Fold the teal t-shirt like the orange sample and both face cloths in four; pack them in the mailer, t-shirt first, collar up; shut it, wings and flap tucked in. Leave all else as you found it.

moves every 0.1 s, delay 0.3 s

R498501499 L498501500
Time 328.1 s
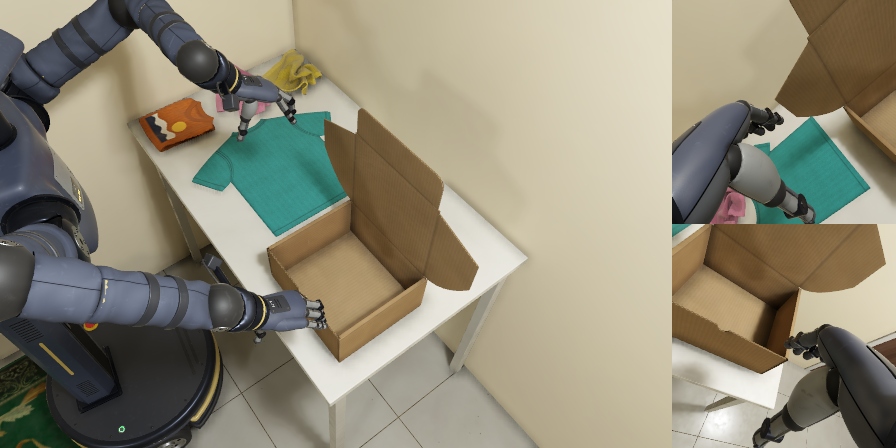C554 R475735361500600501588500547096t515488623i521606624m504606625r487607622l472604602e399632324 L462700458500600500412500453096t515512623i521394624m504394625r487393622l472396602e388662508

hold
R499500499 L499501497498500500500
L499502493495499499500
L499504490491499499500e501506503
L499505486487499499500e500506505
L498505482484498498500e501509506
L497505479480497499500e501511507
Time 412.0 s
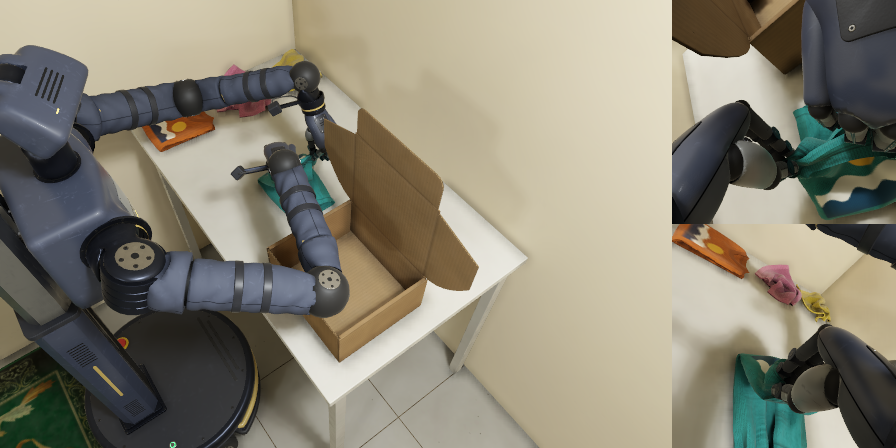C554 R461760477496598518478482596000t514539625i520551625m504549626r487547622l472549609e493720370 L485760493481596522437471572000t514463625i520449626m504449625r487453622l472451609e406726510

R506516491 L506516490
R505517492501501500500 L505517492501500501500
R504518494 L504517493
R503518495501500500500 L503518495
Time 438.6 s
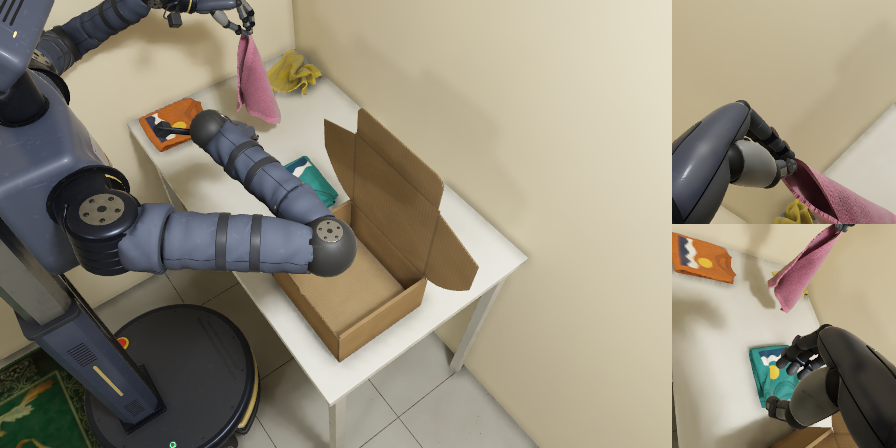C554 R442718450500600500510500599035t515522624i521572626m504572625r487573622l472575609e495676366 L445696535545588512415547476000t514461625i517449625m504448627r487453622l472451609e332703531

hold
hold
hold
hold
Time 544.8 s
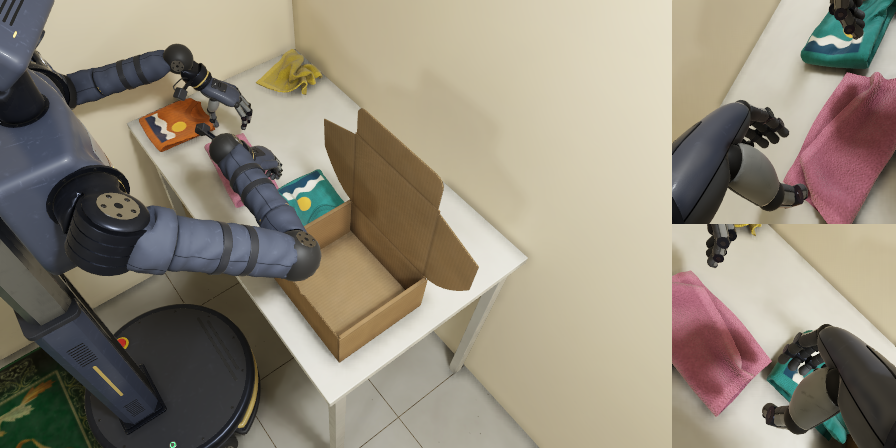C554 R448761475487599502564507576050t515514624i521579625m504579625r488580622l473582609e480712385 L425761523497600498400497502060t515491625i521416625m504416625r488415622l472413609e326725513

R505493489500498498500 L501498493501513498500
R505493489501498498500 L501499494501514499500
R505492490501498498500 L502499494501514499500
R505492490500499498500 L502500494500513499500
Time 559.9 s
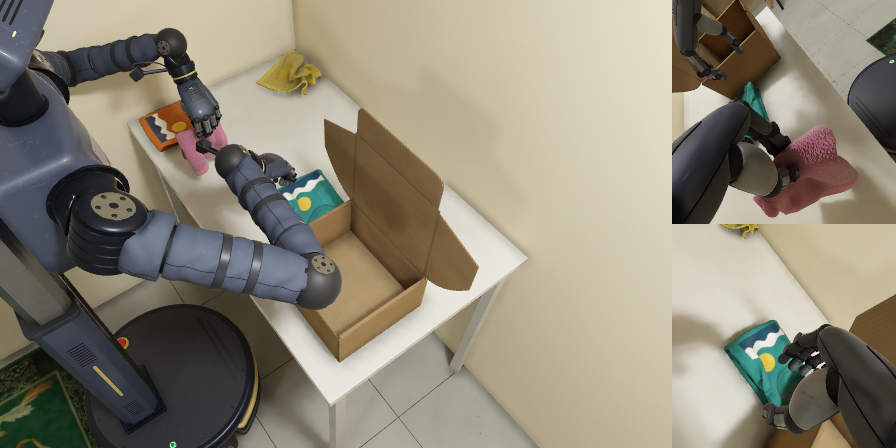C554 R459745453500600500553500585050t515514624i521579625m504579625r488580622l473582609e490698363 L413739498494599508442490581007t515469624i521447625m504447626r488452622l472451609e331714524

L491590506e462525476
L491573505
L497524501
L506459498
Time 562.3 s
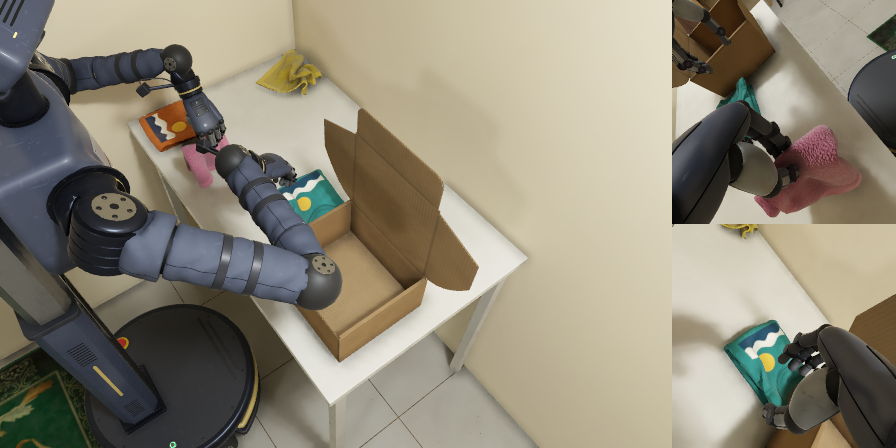C554 R460745453500600500553500584050t515514624i521579625m504579625r488580622l473582609e490698363 L413754497494599509442489581007t515469624i521447625m504447626r488452622l472451609e328718520

L506504487502500501500e511510494
L508502485502500501500e513511493
L509503483502500501500
L509503483502500501500
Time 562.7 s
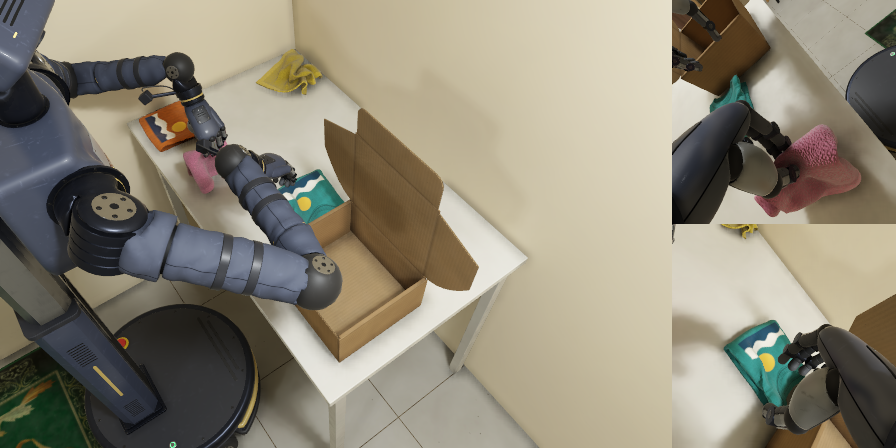C554 R459745453500600500553500585050t515514624i521579625m504579625r488580622l473582609e490698363 L414758494493599511442487580007t515469624i521447625m504447626r488452622l472451609e329720519

L509503484502500502500
L510503485502500502500
L510504485502500501500
L510506484503500501500t501488497
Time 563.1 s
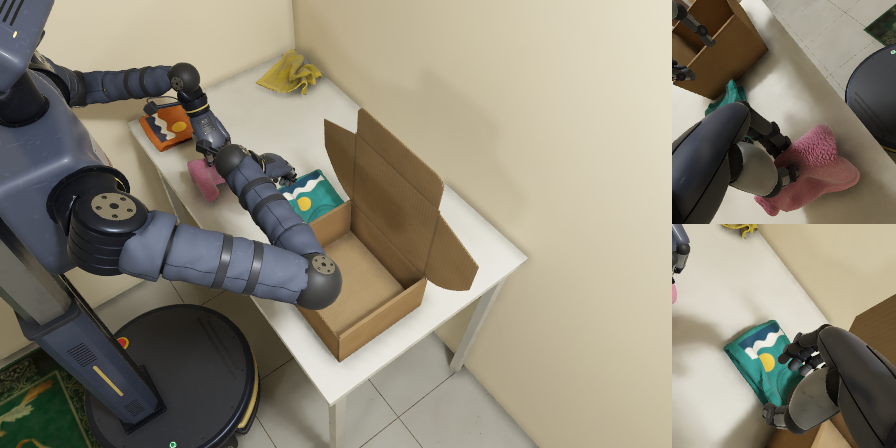C554 R460745453500600500553500584050t515514624i521579625m504579625r488580622l473582609e490698363 L417759488491599514442483580007t515468624i521447625m504447625r488452622l472451609e335725516

L509508484503500502500
L509508485502500502500
L509509486502500501500t501488497i500507498
L509510487502500501500
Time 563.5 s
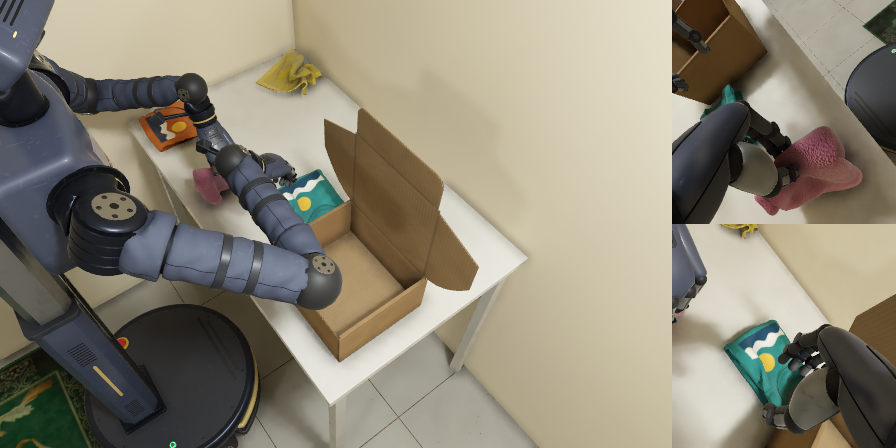C554 R459745453500600500553500584050t515514624i521579625m504579625r488580622l473582609e490698363 L422761481488598518443479579007t515468624i521447625m504447625r488452622l472451609e342729513

L508511487502500501500
L508511488t501488496i499508497m500505498
L508512488501500501500
L507512489501500501500
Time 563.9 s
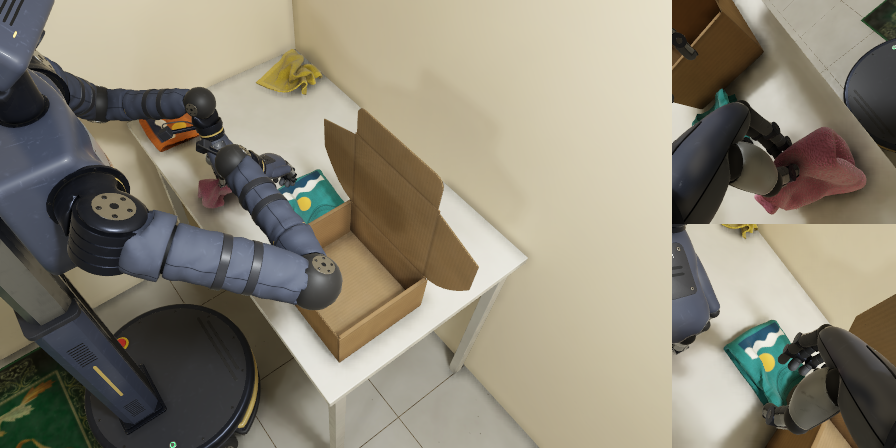C554 R459745453500600500553500585050t515514624i521579625m504579625r488580622l473582609e490698363 L425765476486597520443475579006t515467624i521447626m504447625r488452622l472451609e349732509

L507512490502500501500
L506512491t501488497
L506511491501500500500
L505511492501500501500
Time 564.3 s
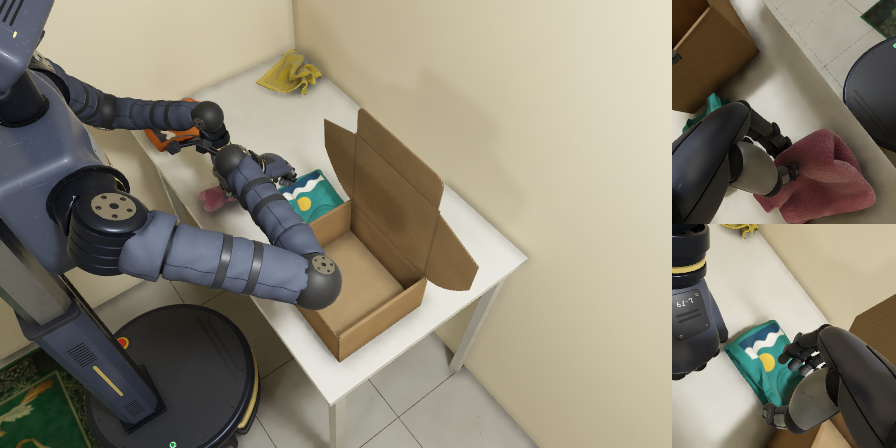C554 R459745453500600500553500585050t515514624i521579625m504579625r488580622l473582609e490698363 L429770471484596522444473578005t515467624i521447626m504447625r488452622l472451609e353734506

L505509492501500501500
L505508492502500501500
L505507492502500501500
L505505492502500501500
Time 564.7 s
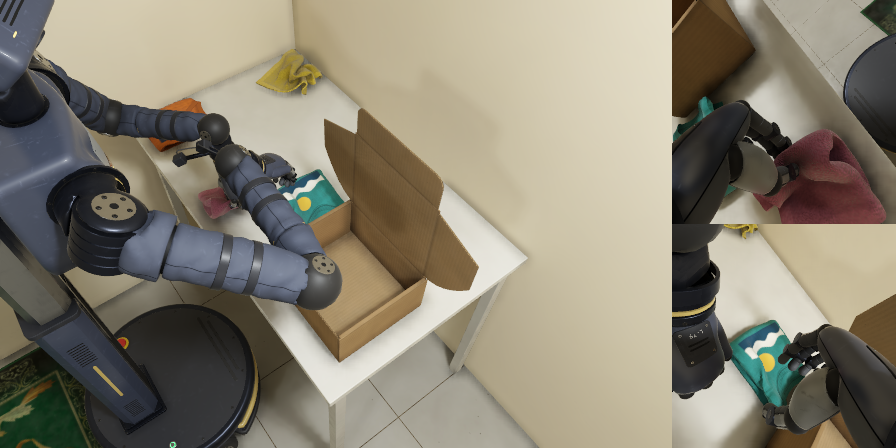C554 R459745453500600500553500585050t515514624i521579625m504579625r488580622l473582609e490698363 L432776466483595525444470577005t515467625i521447626m504447625r488452622l472451609e357736502

L504504494502500501500
L502502496
hold
hold
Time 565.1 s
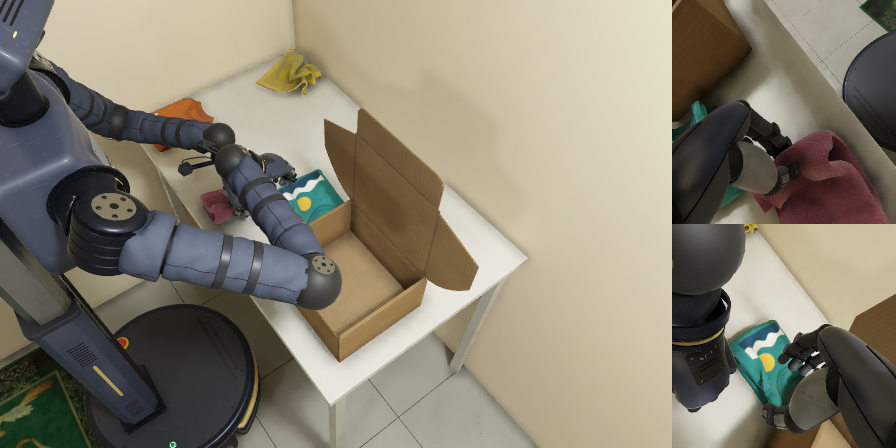C554 R460745453500600500553500584050t515514624i521579625m504579625r488580622l473582609e490698363 L434779463481594527445467576005t515467625i521447626m504448625r488452622l472451609e360737500

L500499500
L501498500t501492497i500504498m500500499r499496500l499496501
L501497500t500503499i500491500m500489500r499485501l498485502
Lt500514500i500479500m500478500r499476500l499477501
L500498500t500516501i499483500m500482500r499474501l502479500
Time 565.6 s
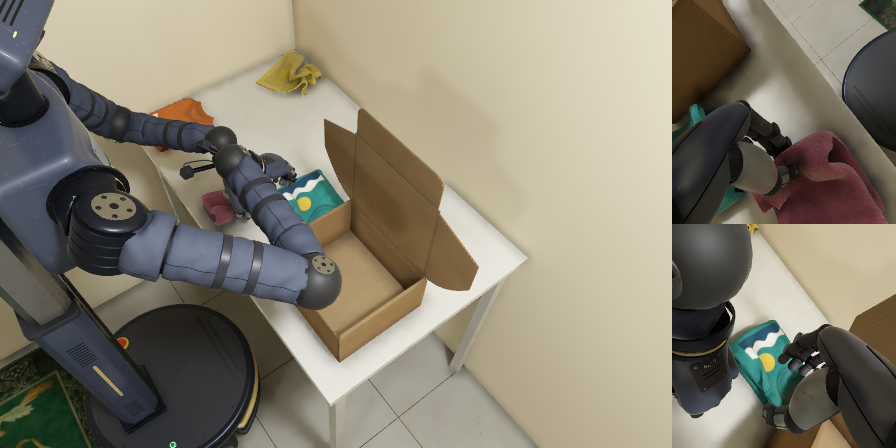C554 R459745453500600500553500585050t515514624i521579625m504579625r488580622l473582609e490698363 L434779462481594528445466576005t515467625i521447626m504448625r488452622l472451609e361738499

L500497500t500514500i499483499m500485500r501484499l502485499
L500497500t500506500i500492500m500494500r501492499l501491499
L500498499i500496500r501498499
L500498499m500499500
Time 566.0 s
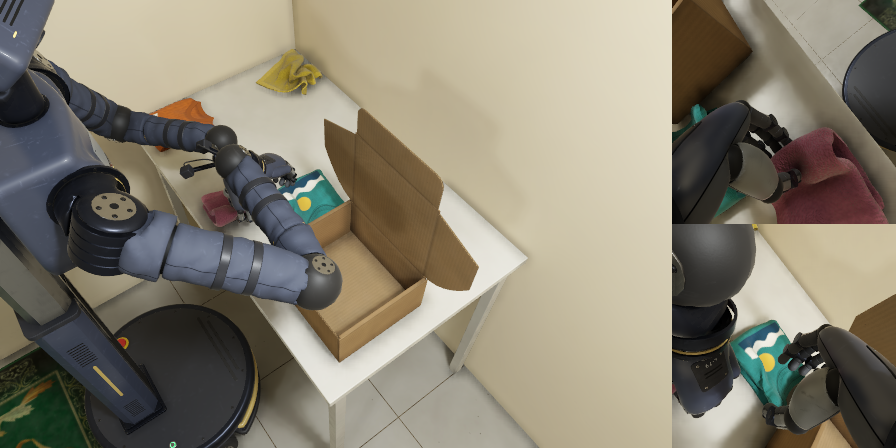C554 R460745453500600500553500585050t515514624i521579625m504579625r488580622l473582609e490698363 L435778462481594528445466576032t515477625i521431626m504429625r486430623l471430610e362737499

L500497500
L500493501499500499500
L500489502497500498500l501499500
L499486503496500498500
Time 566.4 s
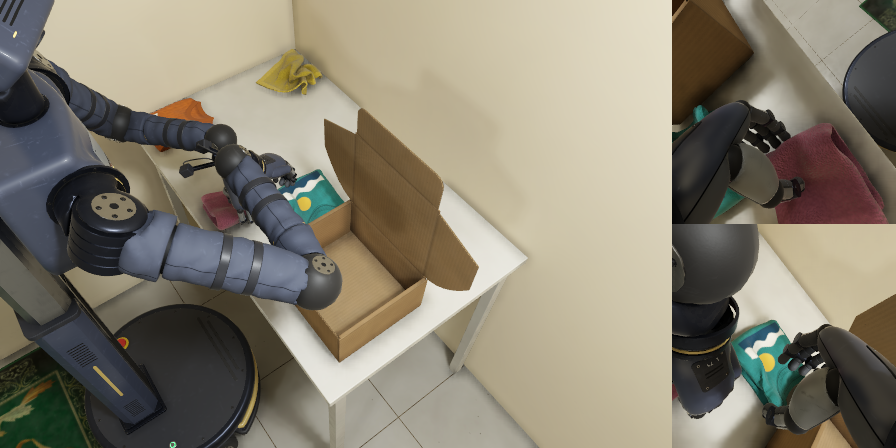C554 R459745453500600500553500584050t515514624i521579625m504579625r488580622l473582609e490698363 L435777462481594528445466576045t515483624i521423626m504424625r487423622l472422609e362737499

L497485505496500498500
L497483506495500497500
L497483507495499496500
L496483509495499496500
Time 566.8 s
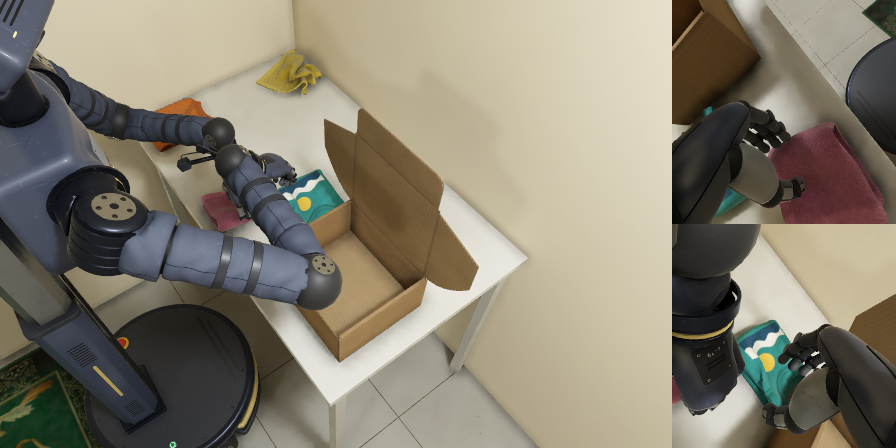C554 R460745453500600500553500585050t515514624i521579625m504579625r488580622l473582609e490698363 L435773463483595525444470577045t515483625i521423626m504423625r487423622l473420609e361737501

L495484510495499496500e488498505
L495485512495499497500
L494486513495499497500
L494488514495499497500
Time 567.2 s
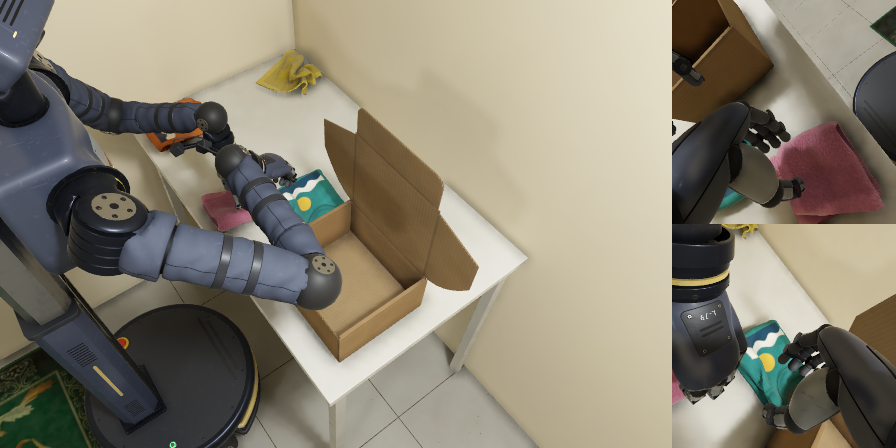C554 R459745453500600500553500585050t515514624i521579625m504579625r488580622l473582609e490698363 L433766465488598518442479579045t515483625i521423626m504423625r487423622l473420609e357735504

L494490513496499497500
L494491512497499497500
L495493510497499498500
L497496506
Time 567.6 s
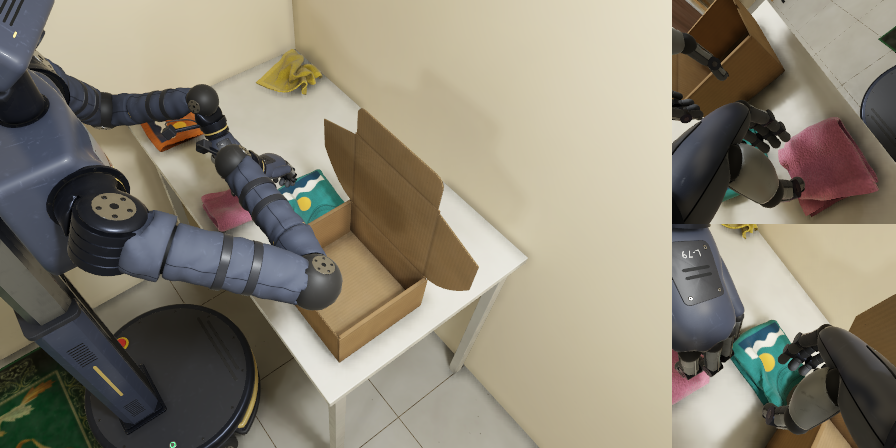C554 R460745453500600500553500585050t515514624i521579625m504579625r488580622l473582609e490698363 L431760470493599511440487579045t515483625i521423626m504423625r487423622l473420609e351733507

L499499502
hold
hold
L501498503500497499500t500502500i500498500m500498500r500497500l500498500
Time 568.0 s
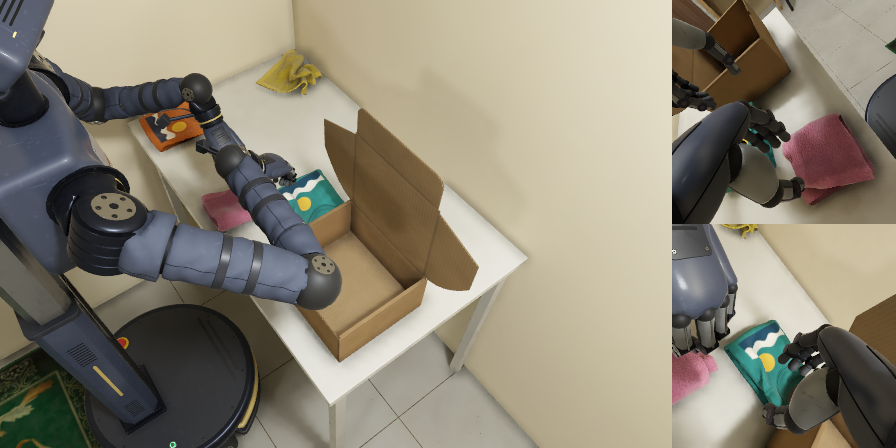C554 R459745453500600500553500584050t515514624i521579625m504579625r488580622l473582609e490698363 L429757475496600506439493579045t515483625i521423626m504423625r487423622l473420609e346732509

L503497507499495499500
L503496510499493499500t500502500i500498500m500498500r500498500
L503495511499492499500
L504494511499491499500
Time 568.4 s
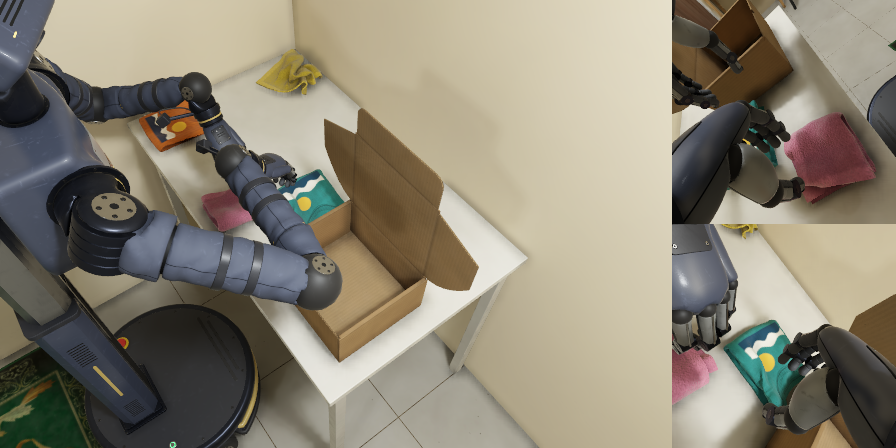C554 R460745453500600500553500584050t515514624i521579625m504579625r488580622l473582609e490698363 L430756476497600506436494577047t515484625i521422626m504422625r487421622l473419609e346732509

L505494512499491499500
L505494514499490499500
L505495515499490499500
L505495516500489499500
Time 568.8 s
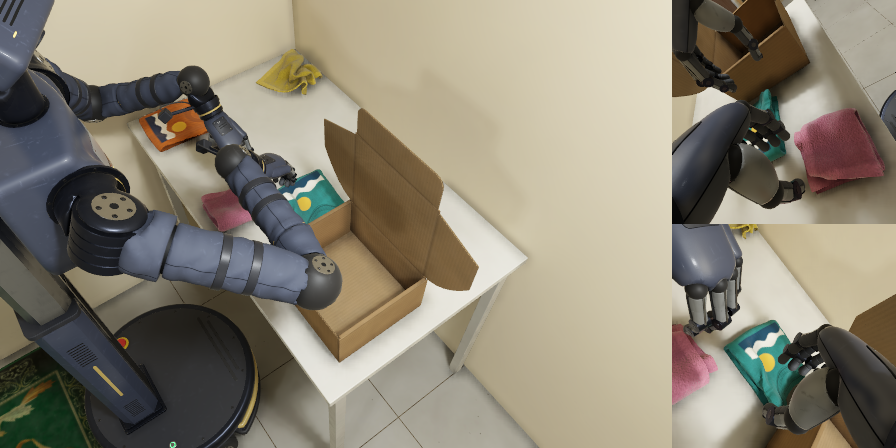C554 R459745453500600500553500585050t515514624i521579625m504579625r488580622l473582609e490698363 L431754480497600504429495570049t515485625i521421626m504421625r487420622l473419609e344731510

L505495517499488498500
L506495519499488498500
L507497520499488499500
L507498521499487499500
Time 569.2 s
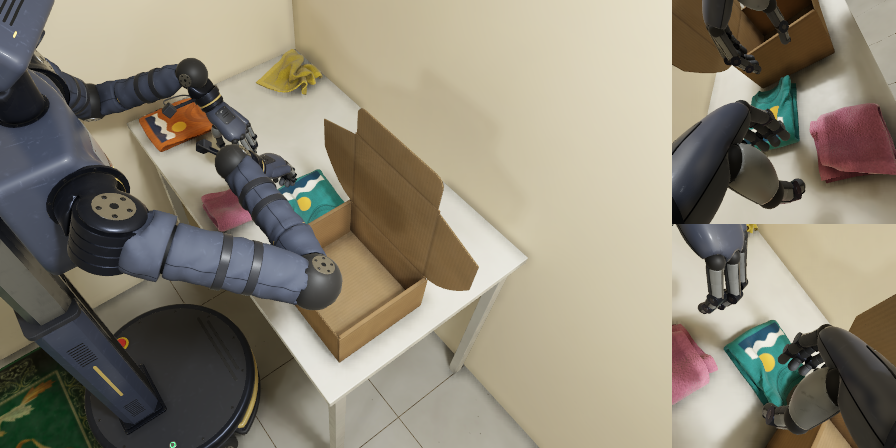C554 R459745453500600500553500585050t515514624i521579625m504579625r488580622l473582609e490698363 L434752487499600502417498556049t515485625i521421626m504421625r487420622l473418609e343731511

L507498521500487498500
L507498522500487498500
L507499523500487498500e500503496
L507499524500486498500
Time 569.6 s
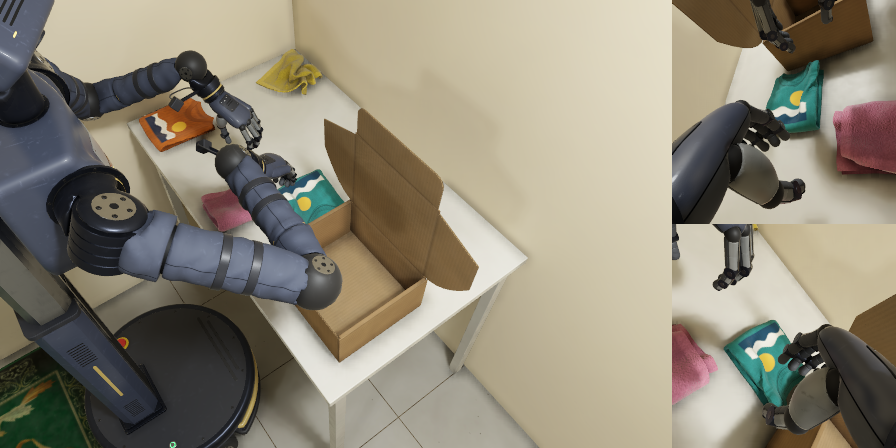C554 R459745453500600500553500585050t515514624i521579625m504579625r488580622l473582609e490698363 L436750495500600500409500542049t515485625i521421626m504421625r487420622l473418609e342730511

L507499525500486498500
L508498526500486498500
L509498527500486498500
L509499527500486498500
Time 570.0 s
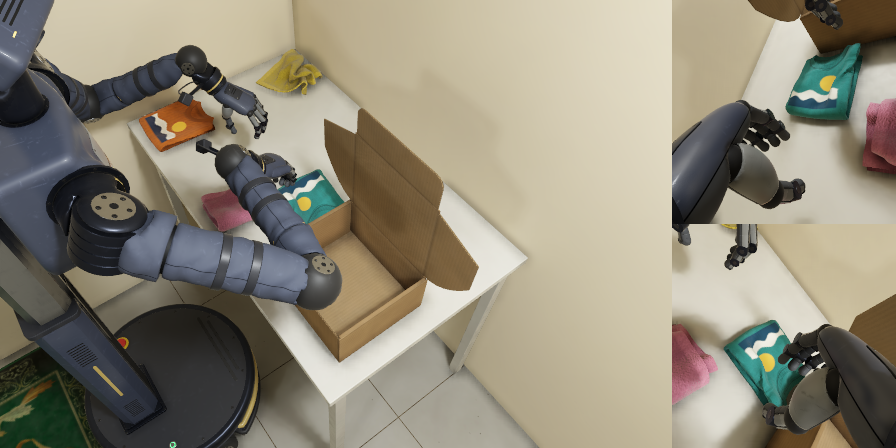C554 R459745453500600500553500585050t515514624i521579625m504579625r488580622l473582609e490698363 L439750505503600500403503522049t515485625i521421626m504421625r487420622l473418609e341731510

L509499527501486498500
L509499527501486498500
L509499528500486498500
L509499529500487498500
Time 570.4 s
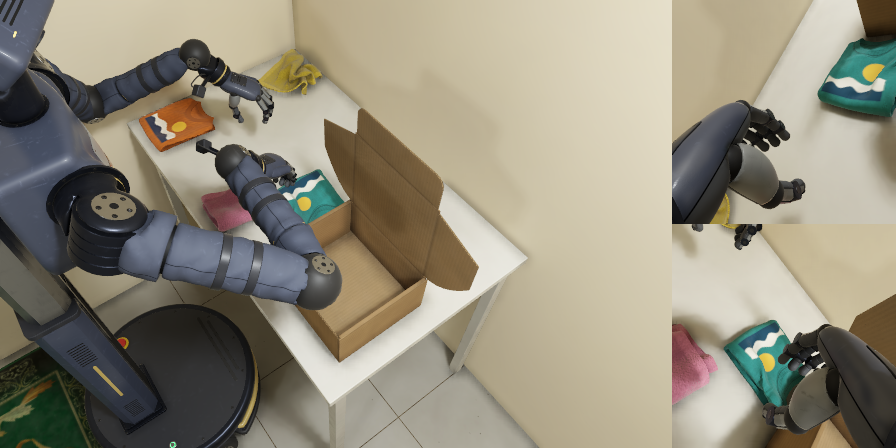C554 R459745453500600500553500584050t515514624i521579625m504579625r488580622l473582609e490698363 L444749518506600501400506499049t515485625i521421626m504421625r487420622l473418609e343731510

L510500528500488498500
L511502528501489498500
L511503528501489498500
L511505527501490498500
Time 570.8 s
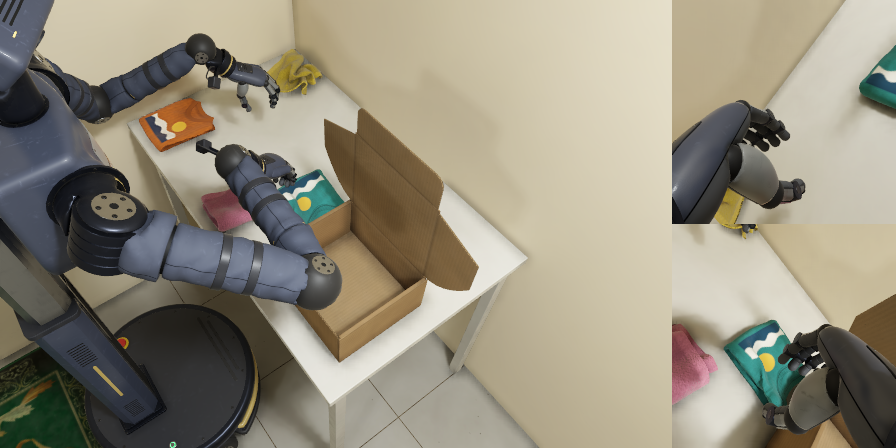C554 R459745453500600500553500584050t515514624i521579625m504579625r488580622l473582609e490698363 L448749531509600502403509479049t515485625i521421626m504421625r487420622l473418609e347731510

L512506527502490498500
L511508527502491498500
L511509526501491498500
L511509526501491498500
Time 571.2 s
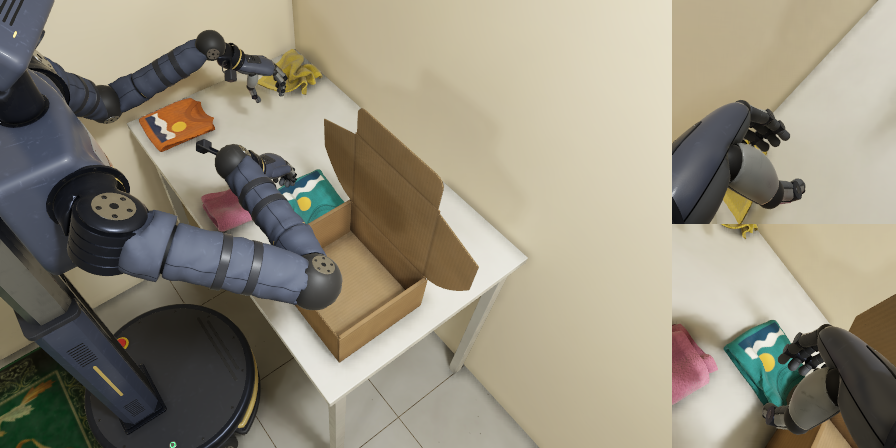C554 R459745453500600500553500584050t515514624i521579625m504579625r488580622l473582609e490698363 L453751543511599505408512464049t515485625i521421626m504421625r487420622l473418609e352731510

L511509524501492498500
L510509522501493498500
L510508521501493498500
L509507519501494499500
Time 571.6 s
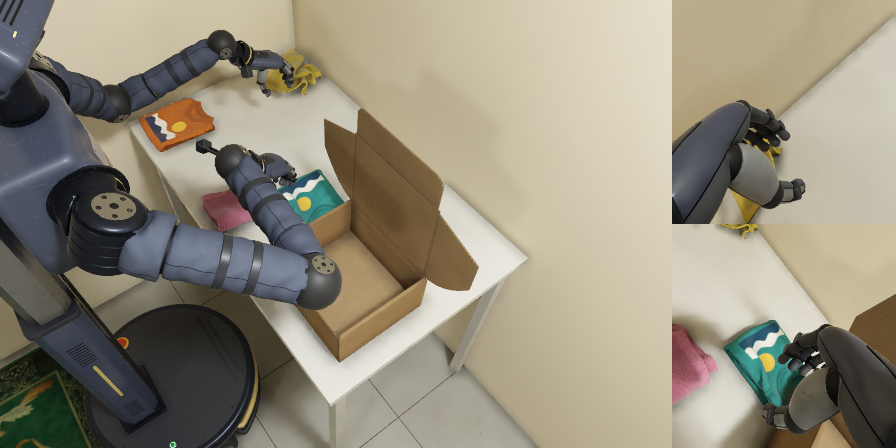C554 R459745453500600500553500584050t515514624i521579625m504579625r488580622l473582609e490698363 L458755554513599507414515452049t515485625i521421626m504421625r487420622l473418609e358731510

L507506516501495499500
L504504509501497499500
L502501503
hold
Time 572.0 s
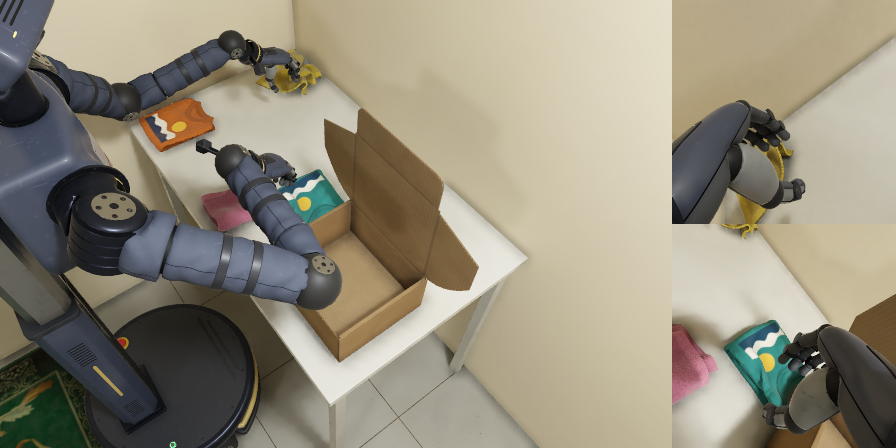C554 R459745453500600500553500584050t515514624i521579625m504579625r488580622l473582609e490698363 L461758563514599509419517444049t515485625i521421626m504421625r487420622l473418609e365729510

hold
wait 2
R500499500e501501501 L499499500e501504500
Re502503502 Le501507501
Re503505502 Le501509502
